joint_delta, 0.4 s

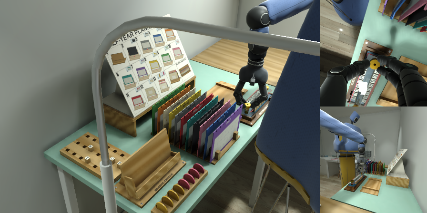R joints 87 47 -111 128 -72 -15 130, 539 -224 73, -1 1 -100, 79 61 0, 16, tips 0 -20 176, 15 18 177, -15 19 177. Torso joints 813. Base. Camera -278 716 856, 71 -44 -56, -53 -85 0

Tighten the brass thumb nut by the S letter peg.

R489502514502492494873485t500510496i500493498m500493498 B500500500
